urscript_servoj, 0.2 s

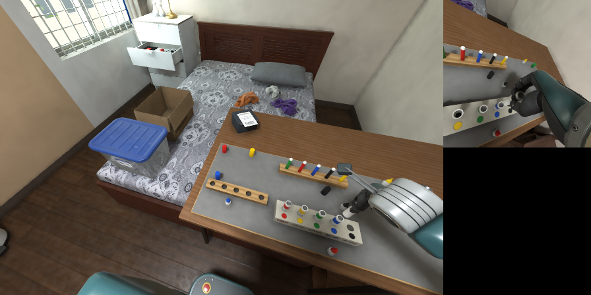R joints 26 72 -34 134 36 -94 85, 430 -296 962, 0 0 -100, 81 -59 0, 13, tips 15 34 124, 24 60 125, 6 62 125, -10 42 56, -22 41 51. Torso joints 727. Base. Camera 126 19 1446, 63 20 -75, 31 -95 0
servoj([0.4478, 1.2507, -0.5931, 2.3410, 0.6320, -1.6429, 1.4802])
rq_move(221)
set_thumb([0.015, 0.034, 0.124])
set_index([0.024, 0.060, 0.125])
set_middle([0.006, 0.062, 0.125])
set_ring([-0.010, 0.042, 0.056])
set_little([-0.022, 0.041, 0.051])
set_torso([0.727])
set_base([0.000, 0.000, 0.0000])

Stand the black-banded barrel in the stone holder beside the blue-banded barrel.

servoj([0.3587, 1.3242, -0.5796, 2.2857, 0.6134, -1.5609, 1.5595])
rq_move(255)
set_thumb([0.016, 0.046, 0.121])
set_index([0.023, 0.054, 0.124])
set_middle([0.006, 0.056, 0.123])
set_little([-0.021, 0.041, 0.051])
set_base([0.000, 0.000, 0.0001])
